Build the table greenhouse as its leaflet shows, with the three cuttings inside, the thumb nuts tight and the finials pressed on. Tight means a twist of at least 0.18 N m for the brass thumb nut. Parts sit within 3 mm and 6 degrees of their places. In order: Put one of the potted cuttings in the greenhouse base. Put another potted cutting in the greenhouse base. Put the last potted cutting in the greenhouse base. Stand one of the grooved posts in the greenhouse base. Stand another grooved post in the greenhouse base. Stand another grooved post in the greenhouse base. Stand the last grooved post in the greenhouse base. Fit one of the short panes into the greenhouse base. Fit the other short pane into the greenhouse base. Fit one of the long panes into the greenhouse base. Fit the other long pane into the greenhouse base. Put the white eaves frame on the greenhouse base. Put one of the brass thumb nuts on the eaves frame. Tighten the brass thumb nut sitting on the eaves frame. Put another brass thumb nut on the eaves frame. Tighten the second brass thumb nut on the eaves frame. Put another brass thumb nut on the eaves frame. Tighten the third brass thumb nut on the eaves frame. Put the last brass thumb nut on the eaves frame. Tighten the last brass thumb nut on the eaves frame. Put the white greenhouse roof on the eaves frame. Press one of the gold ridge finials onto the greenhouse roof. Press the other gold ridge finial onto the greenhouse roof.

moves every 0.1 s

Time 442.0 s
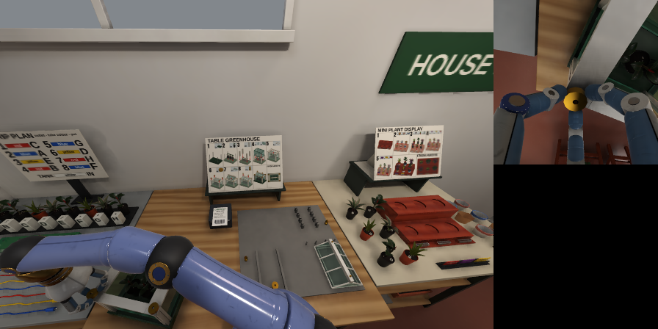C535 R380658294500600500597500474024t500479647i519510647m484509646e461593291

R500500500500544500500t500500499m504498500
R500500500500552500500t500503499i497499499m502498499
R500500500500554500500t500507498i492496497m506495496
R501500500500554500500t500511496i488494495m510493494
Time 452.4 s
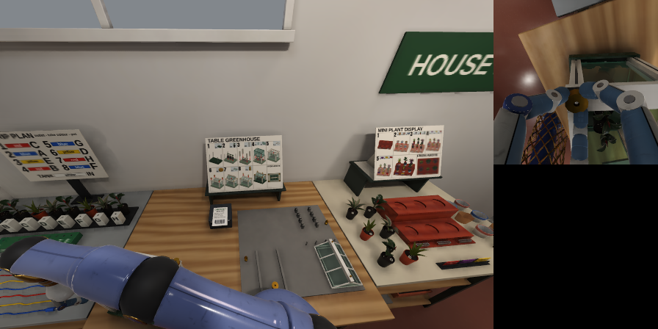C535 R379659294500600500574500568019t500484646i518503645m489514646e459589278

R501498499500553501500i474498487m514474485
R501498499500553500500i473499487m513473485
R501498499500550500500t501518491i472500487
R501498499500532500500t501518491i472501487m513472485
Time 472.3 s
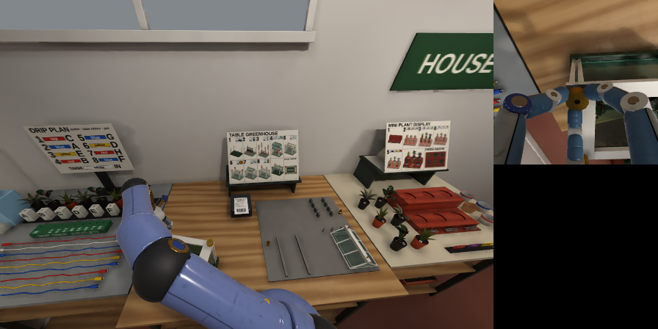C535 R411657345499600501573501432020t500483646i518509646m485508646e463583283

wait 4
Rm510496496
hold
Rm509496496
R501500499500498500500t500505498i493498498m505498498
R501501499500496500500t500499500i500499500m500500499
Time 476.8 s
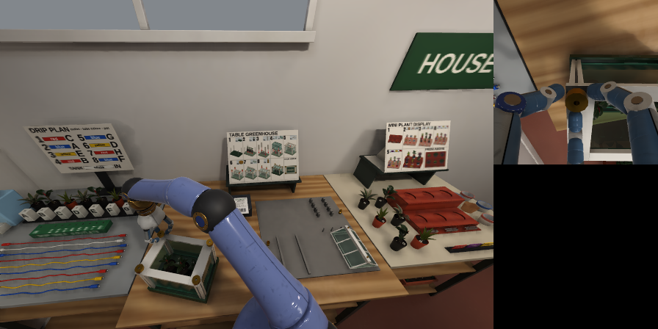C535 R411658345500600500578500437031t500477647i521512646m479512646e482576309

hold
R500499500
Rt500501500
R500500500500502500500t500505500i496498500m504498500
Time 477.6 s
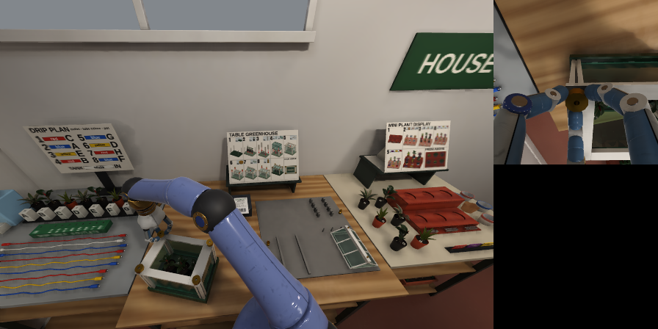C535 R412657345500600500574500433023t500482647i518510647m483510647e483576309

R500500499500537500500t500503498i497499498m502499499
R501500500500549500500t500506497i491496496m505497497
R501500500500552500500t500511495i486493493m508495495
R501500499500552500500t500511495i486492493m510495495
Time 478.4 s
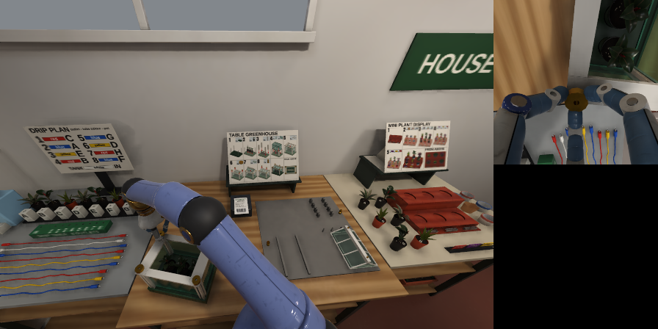C535 R412658345500600500446500416020t500482647i517509646m485508645e478575303

R500499498500552500500
R500499498500552501500
R500499498500552501500
R500499498500553500500
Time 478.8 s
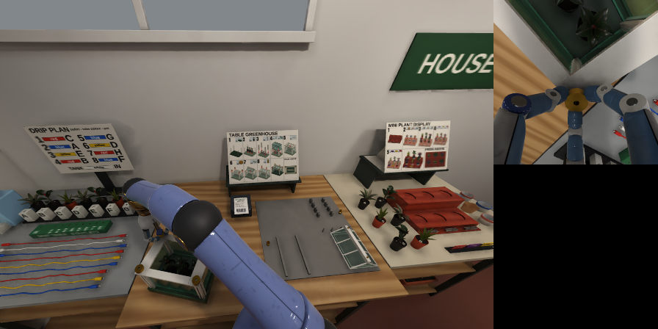C535 R412658345500600500401500488020t500482647i516510646m484508646e476575299

R499500498500553500500i489491494
R499500498500552500500
R499499498500552501500e493502490
R499500498500552501500
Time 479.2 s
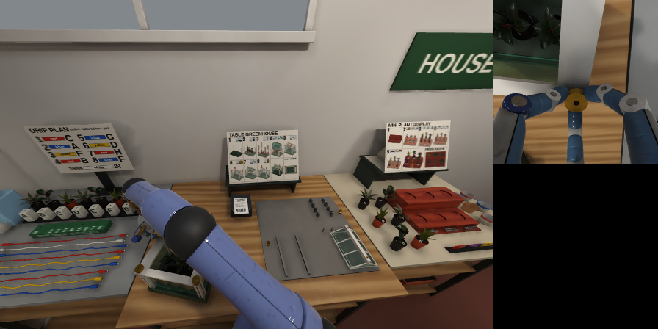C535 R412658345500600500422500562020t500482647i516509646m484508646e473575296

R499500498500552501500
R498500498500552500500
R498500498500553500500
R498500499500553501500i490490494
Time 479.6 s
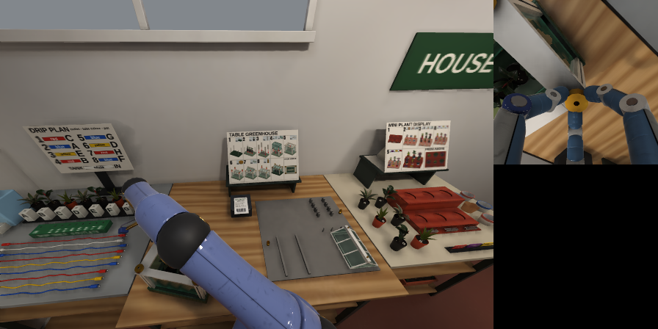C535 R412658345500600500489500599020t500483646i516510646m484508646e471576293

R498500499500552501500
R498500499500552500500
R498500499500552500500e492505490
R499500499500552500500
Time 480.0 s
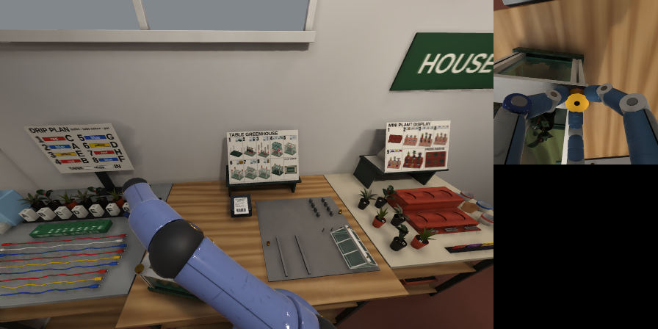C535 R412658345500600499562500578020t500483646i517510646m485509646e469578290

R499500499500552500500
R499500500501553500500
R499500500501553500500
R500500500500552500500
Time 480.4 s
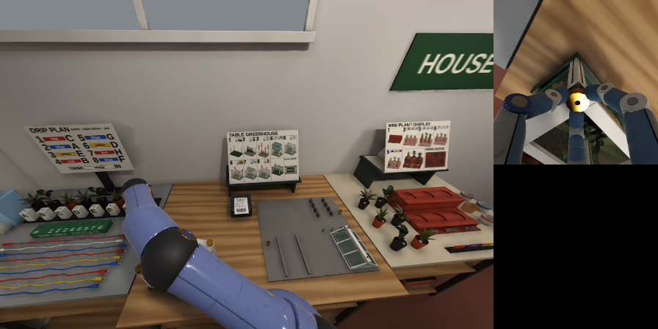C535 R412658345500600500599500511020t500483646i518509646m486510645e466580287

R500500500500552500500
R500500500500552500500m507494496
R500500500500552500500
R501500500500539500500e494506493
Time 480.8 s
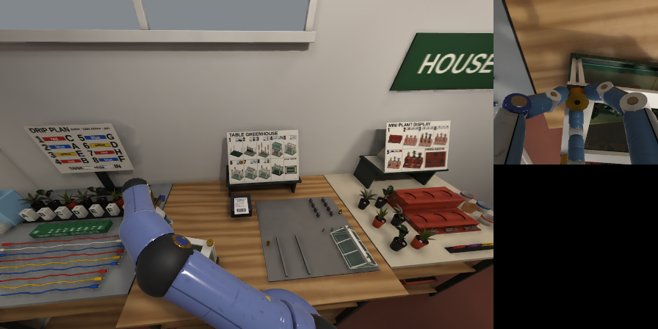C535 R411658345500600500580500439020t500482646i518508646m486509645e464582284

R501500499501518500500
hold
Rt501511495i487492493
Rt501510496i487492494m506495497
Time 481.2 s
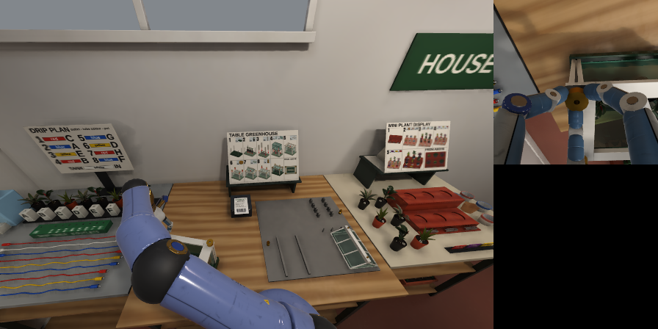C535 R412658345500600501574501433020t500482647i518508646m486508645e463583283

R501500500499498500500t500505498i494496497m503498498
R501500500499496500500t500499500i501500500m500501500
R500500500500495500500m499501500
R500500500500494500500t500499500i502500500m499501500
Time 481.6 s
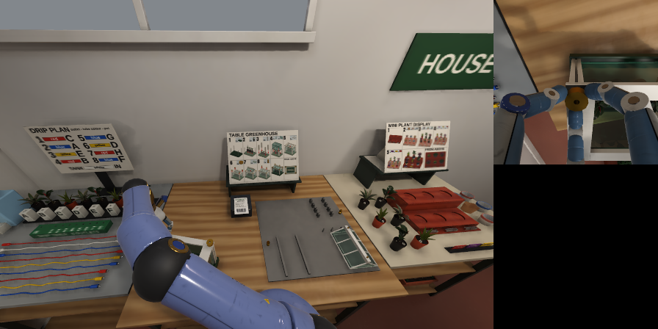C535 R411658345500600500578500437023t500480647i520509647m484509645e463583283

R500500500500482500500t500498500i502501500m498501500
R501500500500464500500t500497500i503501500m497502500
R501500500500452500500i503501500
R500499500500448500500t500498500i501501500m499501500
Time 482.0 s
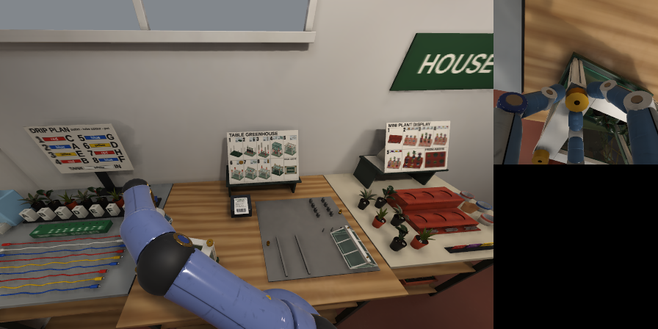C535 R412658345500600500599500488029t500477647i523510647m482511645e465581285

R500499500500447500500i499501500m499501501
R500499500500447500500t500499500m498501501
R501499500500448500500
R500500500500448500500i499501500
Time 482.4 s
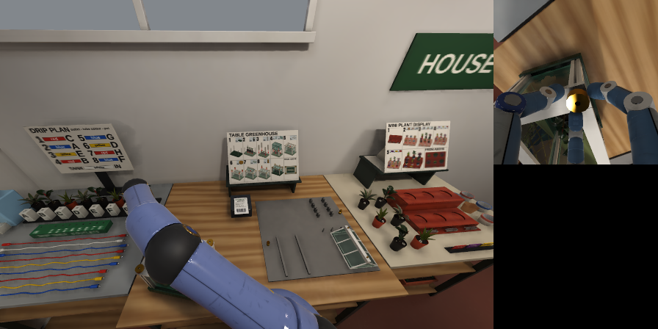C535 R412658345500600500579500562031t500476647i521511647m480511646e467579288

R500500500500448500500
R500500500500448500500e504498505
R501499500500448500500
R500499500500448500500
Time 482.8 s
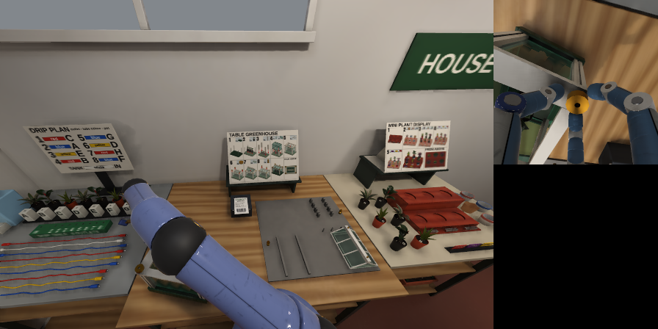C535 R412658345500600500512500599031t500476647i521512647m480511646e470577291

R500499500500448500500
R500500500500447499500
R501500500500447499500
R500500500499448500500
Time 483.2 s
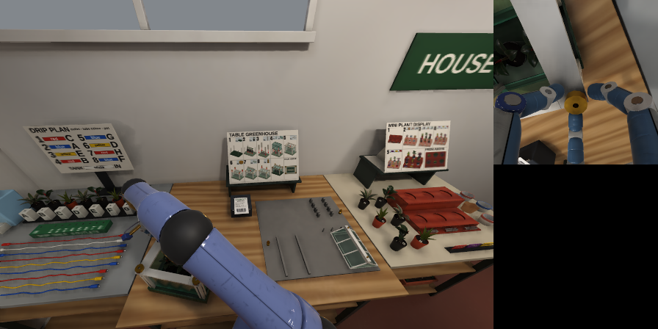C535 R412658345500600500438500578031t500476647i521512647m480512646e472576294

R500499500499448500500
R500499500500448500500
R500499500500448500500e504499505
R501500500500448500500
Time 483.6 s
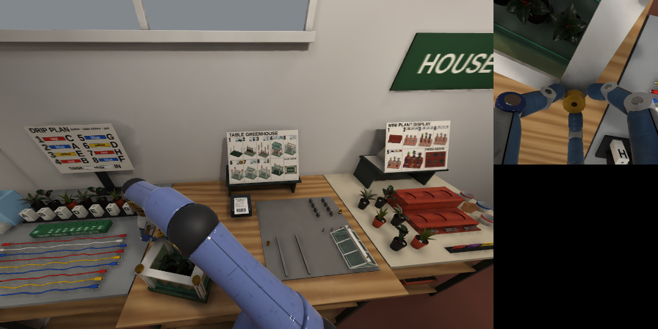C535 R412658345500600500401500512031t500476647i521512647m480512646e475575297

R500500500500448500500
R500500500500448500500
R500500500500448499500
R500500500500448499500
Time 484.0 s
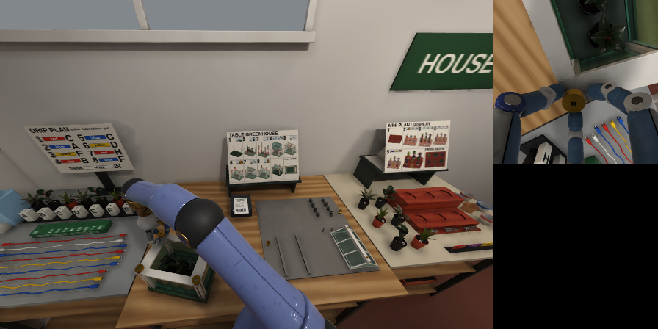C535 R412658345501600500421500438031t500476647i521512647m480512646e477575301

R501500500500448500500
R501499500500448500500
R500499500500447500500
R500500500500447500500
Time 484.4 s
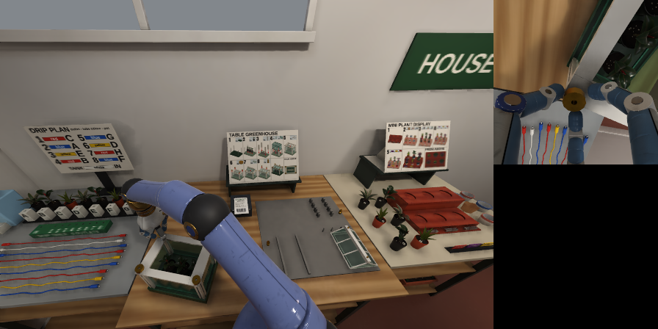C535 R412658345500600500489500401031t500476647i521512647m480512646e480575305

R501500500500448500500
R501499500500448500500e504500505
R500500499500448500500
R500500500500448500500
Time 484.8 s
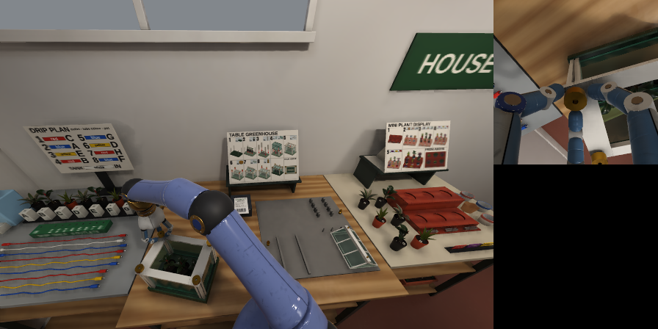C535 R412658344500600500562500422031t500476647i521512647m480512646e482575308

R500500500500462500500
R500500500500483500500
hold
hold
Rt500502500
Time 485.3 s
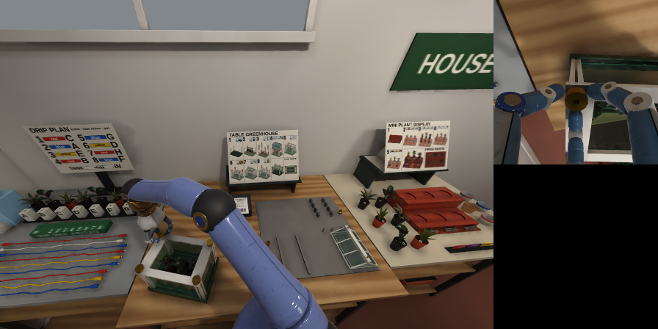C535 R412658344500600500580500439031t500476647i521512647m480512646e483576309

R500499500500502500500t500506500i496498500m504498500
R500499500500504500500
R501499500500505500500t500506500i496497500m504498500
R501500500500509500500t500501499i495497500m504498500
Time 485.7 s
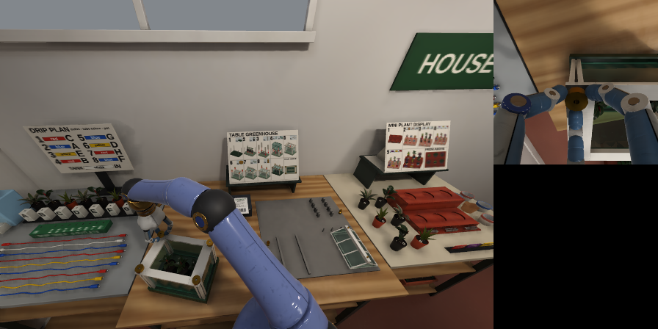C535 R412658344500600500577500436024t500481648i518511647m483510647e483576309

R501500499500525500500i500500499m504498500
R500500500500542500500i500500499m504498500
R500500500500551500500t500505498i496498498m502499499
R501500500500553500500t500509497i490495496m505497496
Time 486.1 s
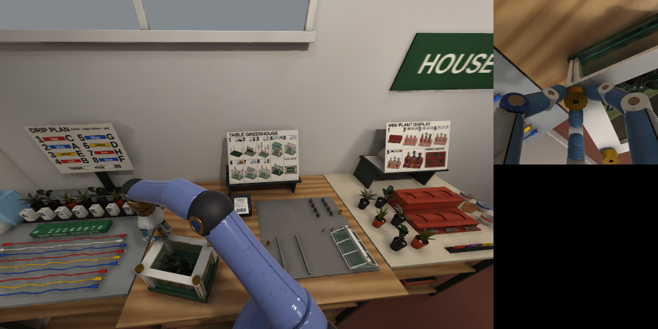C535 R412658344500600500533500405023t500480647i519510647m486509647e481575307

R501500500500553500500t500512495i485493494m510494494
R501499499500552500500t500513495i486492494m512494494
R501499499500552500500i488492494m512494494
R501499499500552500500t500512495m513495494
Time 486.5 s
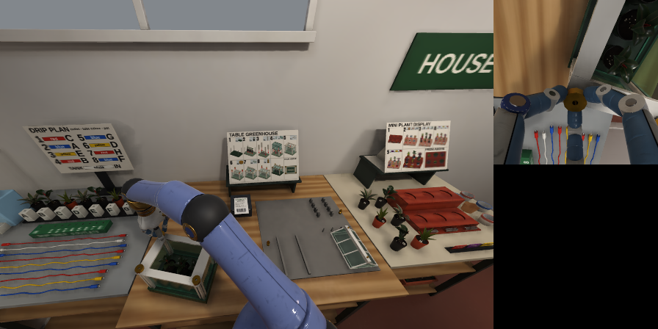C535 R412658345500600500456500410020t500481647i515510646m484508646e479575303

R500499498500552500500i489491494e493499489
R500499498500552501500
R500499498500552501500
R500500498500553500500
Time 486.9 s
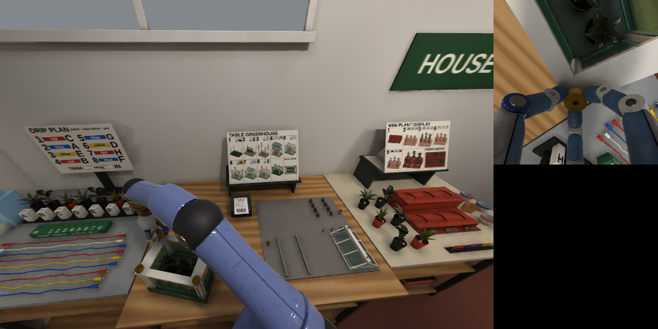C535 R412658345500600500405500467020t500481647i515510646m484508646e476575300

R500500498500553500500
R500499498500552500500
R500500497500552500500i490490494m514494493
R499500497500552501500
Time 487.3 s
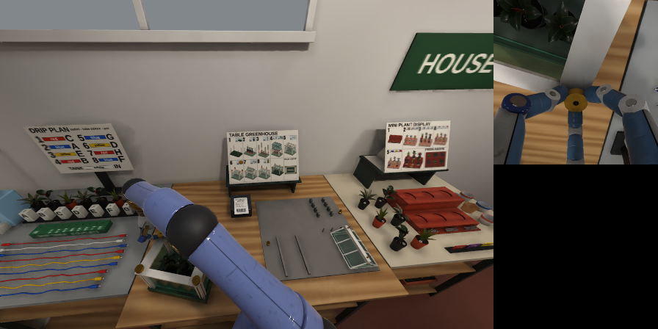C535 R412658345501600500410501544020t500482647i515510646m485508646e474575296

R499500497500552501500e493502490
R499500498499552500500
R499500498499552500500
R499500498500552501500
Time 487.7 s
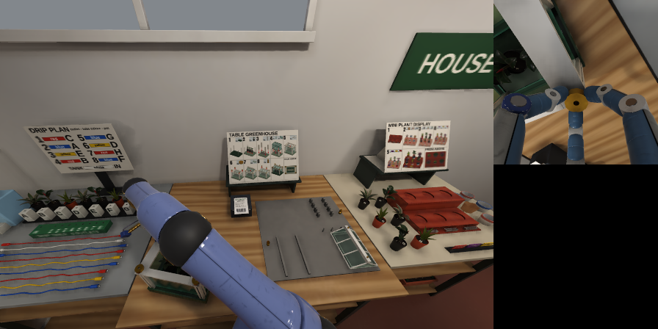C535 R412658345501600499459501591020t500482647i516510647m485509646e471577293

R498500498501553501500
R498500498500552500500
R498500498500552500500
R498500498500552500500e492505490
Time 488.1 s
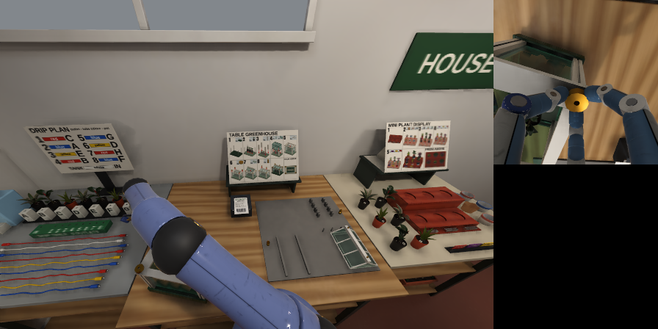C535 R412658345500600500544500590020t500482647i516510647m485509646e469577290

R498500499500552500500
R498500499500552500500
R499500499501553501500
R499500500501553500500
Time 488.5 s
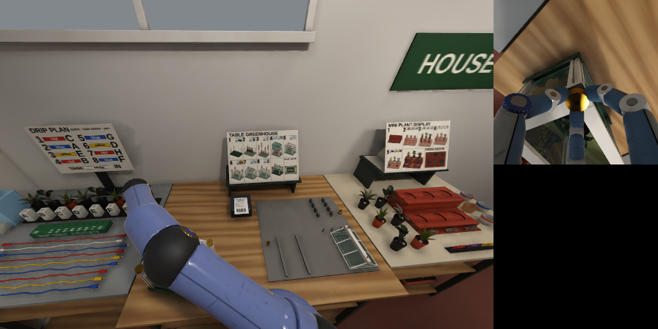C535 R412658345500600500595500532020t500482646i517510647m486510646e466579287

R499500500500552500500
R499500500500552500500
R500500500500552500500
R500500500500549500500e494507493
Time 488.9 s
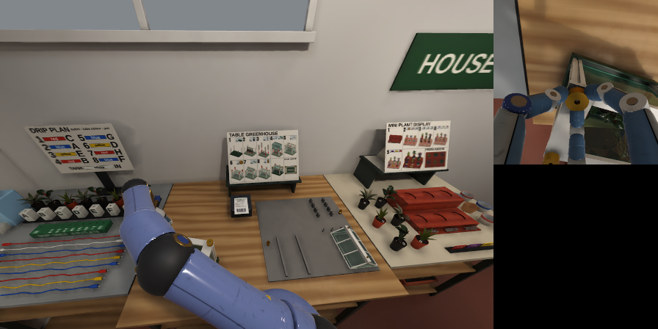C535 R412658345500600500590500456020t500482647i518509647m487509646e464582285

R500500500500531500500
hold
Rt500509497i488492495m508494495
R501500500500500500500t500507497i490493496m506494496
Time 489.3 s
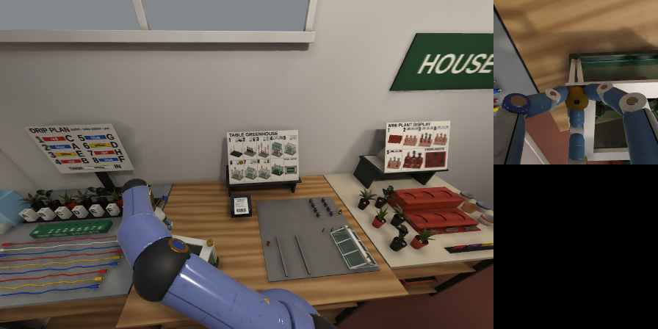C535 R411658345500600500574500433020t500482647i518509647m487509646e463583283

hold
Rt500506497i492495496m505496497
R500500500500498500500t500502499i497498499m502499499
R500500500500495500500t500501500i501500500m500501500
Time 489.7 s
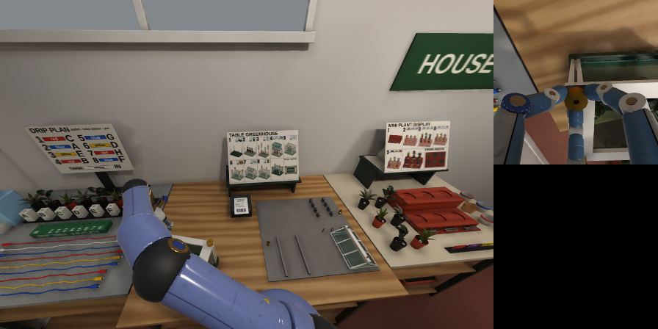C535 R412658345500600500574500433021t500481647i518509647m486508646e463583283

R500500500500494500500t500499500i502501500m500501500
R500501500500492500500t500498500i502501500m499502500
R500500500500476500500t500498500i502501500m498502500
R501500500500458500500t500496500i504502500m496503500
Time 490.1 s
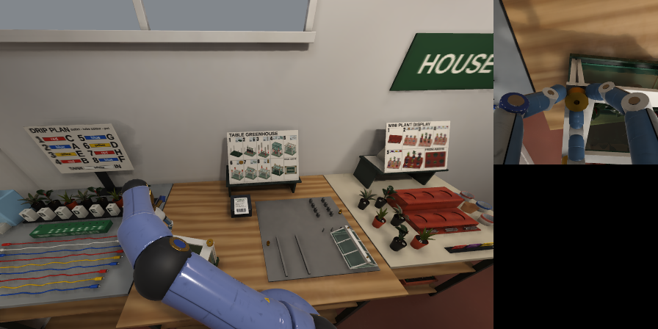C535 R412659345500600500587500450026t500479647i520511647m484510646e464582284

R501499500500449500500
R500499500499447500500m498501500
R500500500499448500500i499500500m498500500
R500500500500448500500e504497504
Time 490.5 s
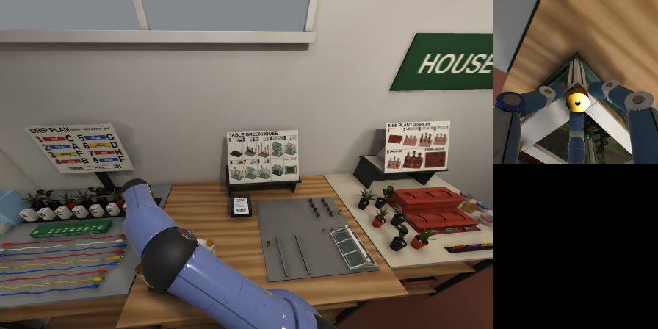C535 R412659345500600500597500525033t500475647i523512647m481512646e466580287

R500499500500448500500m498500500
R500499500500447500500
R501499501500447500500i499500499
R500499500500448500500t500501499
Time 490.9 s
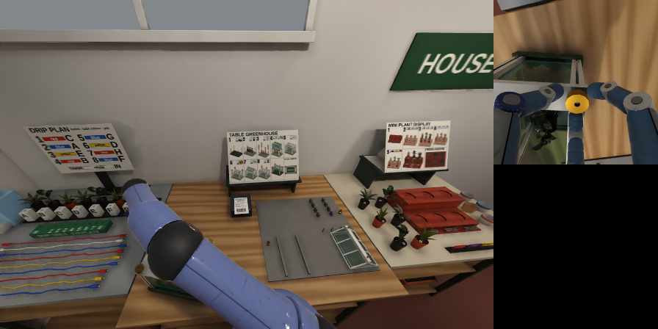C535 R412658345500600500551500586032t500475647i522512647m480512646e469578289

R500500499499448500500
R500500500499448500500
R500499501500448500500
R500499500500448500500
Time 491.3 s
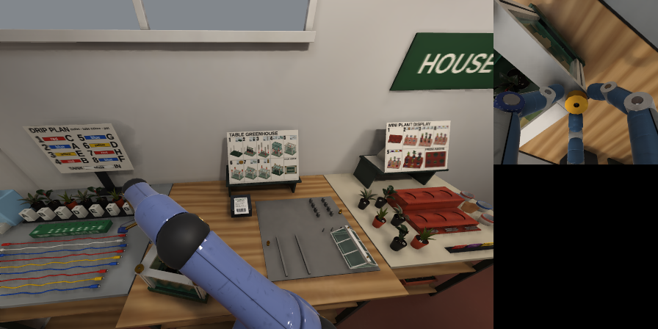C535 R412658345500600500475500597031t500476646i521512646m479512646e471576293

R500500499500448500500e504498505
R501500500500448500500
R501500500500448499500
R501500500500448499500
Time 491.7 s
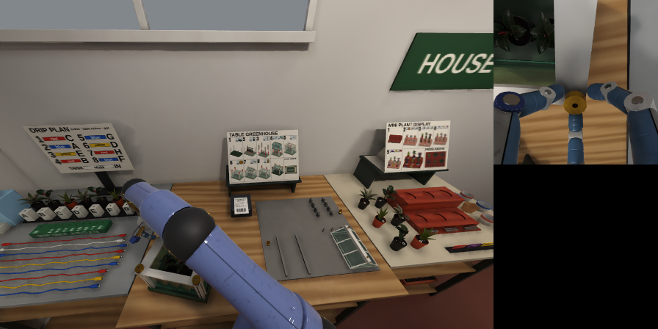C535 R412658345500600500414500551031t500476646i521512646m479512646e474575296

R500500500500447500500
R500499500500447500500
R500499500500448500500
R500500500500448499500
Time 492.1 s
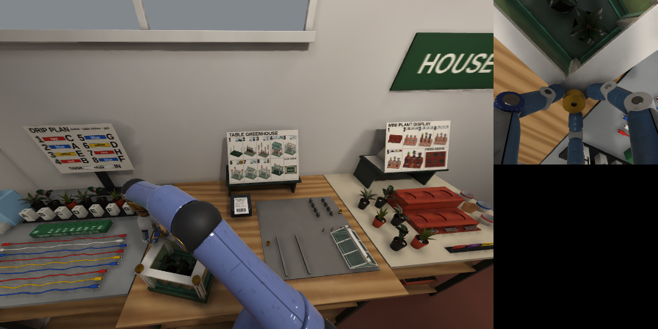C535 R412658345500600500403500475031t500476646i521512646m479512646e476575300

R500500500500448499500
R500500500500448500500e504499506
R501500500500448500500
R501500500500448500500
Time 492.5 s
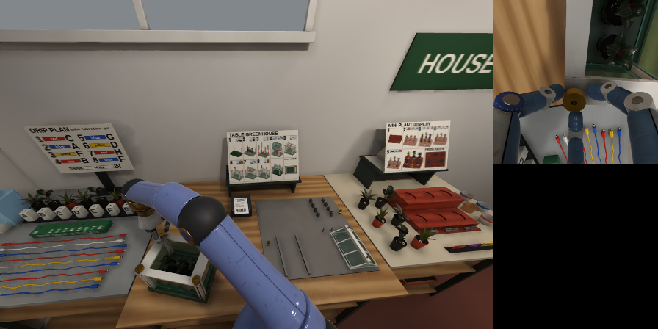C535 R412658345500600501450501414031t500476646i521512646m479512646e478575303

R500500500500448500500
R500499500500448499500
R500499500500448499500
R500500500500448500500
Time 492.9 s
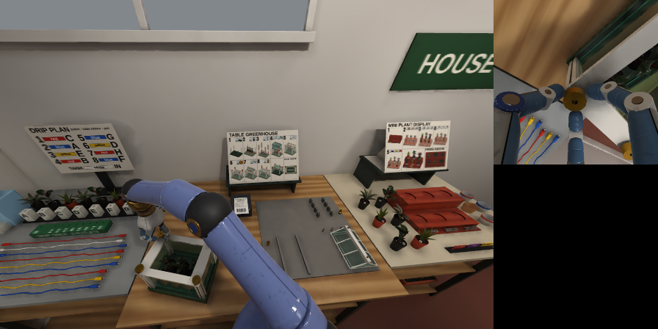C535 R412658345500600500525500403031t500476646i521512646m479512646e481576307

R501500500500448500500
R501499500500452500500
R500500500500470500500
R500500500500489500500
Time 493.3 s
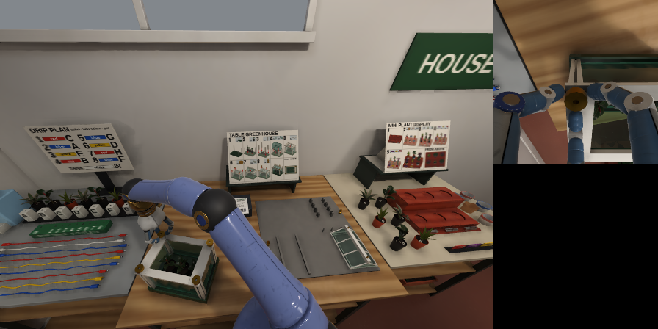C535 R412658344500600500579500438031t500476646i521512646m479512646e483576310

hold
hold
R500500500500503500500t500502500i498499500m502499500
R500500499500505500500t500504500i496498500m504498500
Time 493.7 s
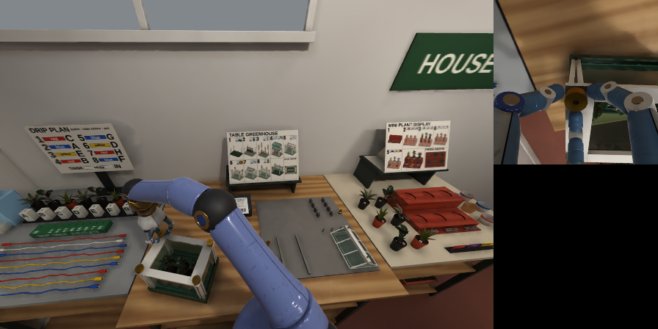C535 R412658344500600500579500438031t500477646i521511646m480512646e483576310

R500500499500505500500
R500499500500508500500t500504500i496498500m504498500
R500500500500525500500t500499500i500501500m504498500
R501500500500543501500m504498500e495496491
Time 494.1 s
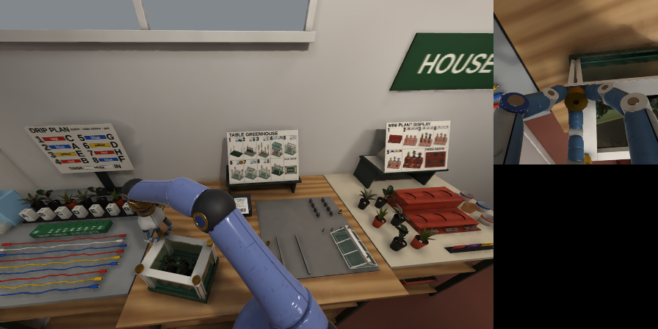C535 R412658344500600501565500424024t500479647i519510647m484510647e482576309

R501500499500550501500m504497500
R500499500500552500500t500502499i497499499m502499499
R500499501500552500500t500507498i493496497m505496497
R500500501500552500500t500511496i489493495m509492494
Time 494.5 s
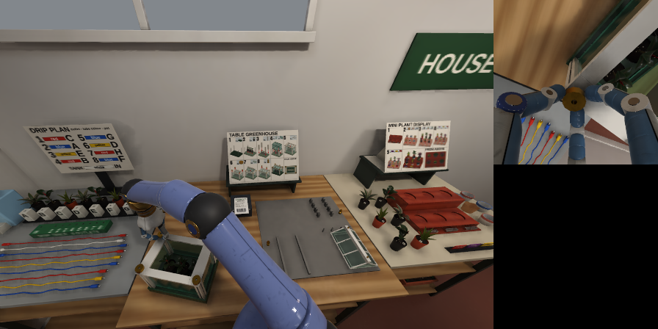C535 R412658344500600500494500400023t500479646i517510646m486510647e480575305

R501500500500553500500t500511496i489493495m511490493
R501499500500553500500
R501499500500552501500i492494496
R501500500500552501500
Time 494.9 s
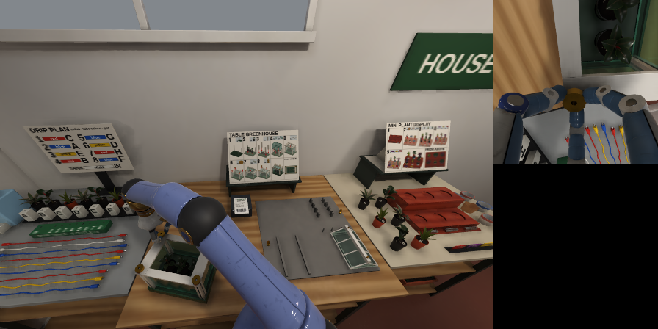C535 R412658345500600501432500427020t500480646i514510645m486510647e478575302

R502500499500552500500e492500489
R502499499500552500500
R501499499500552500500
R502500499499552500500
